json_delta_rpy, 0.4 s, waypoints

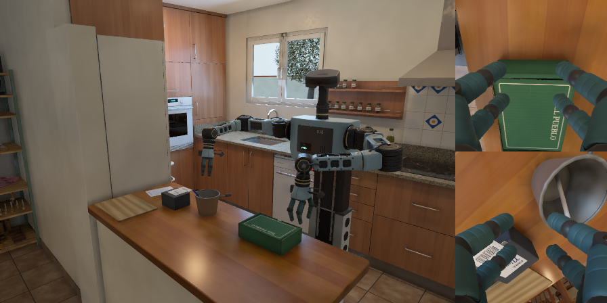R 441 -458 1125, 28 15 -95, 55 78 29, 31, tips 18 -24 131, 19 23 131, -19 24 131, -19 -23 131. L 480 169 1092, 0 0 -100, 100 5 0, 45, tips 19 31 131, 19 -31 131, -19 -31 131, -19 31 131. Base. Camera 1469 780 1627, -68 -70 -23, -72 69 -1

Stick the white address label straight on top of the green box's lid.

{"right": {"position": {"x": 13.3, "y": -66.2, "z": -18.0}, "rotation": {"roll": 11.1, "pitch": -7.4, "yaw": -26.4}, "thumb": {"thumb_x": 0.0, "thumb_y": 0.0, "thumb_z": 0.5}, "index": {"index_x": 0.0, "index_y": 0.7, "index_z": 0.5}, "middle": {"middle_x": 0.0, "middle_y": -0.2, "middle_z": 0.4}, "ring": {"ring_x": 0.0, "ring_y": -0.4, "ring_z": 0.1}}, "left": {"position": {"x": 0.4, "y": 0.2, "z": -0.3}, "rotation": {"roll": 0.2, "pitch": 0.0, "yaw": 0.1}, "thumb": {"thumb_x": 0.0, "thumb_y": 0.2, "thumb_z": 0.0}, "index": {"index_x": 0.0, "index_y": -0.4, "index_z": 0.1}, "middle": {"middle_x": 0.0, "middle_y": -0.9, "middle_z": 0.0}, "ring": {"ring_x": 0.0, "ring_y": 0.2, "ring_z": 0.0}}, "base": {"forward": 0.0, "left": -0.2, "turn_left": 0.0}}
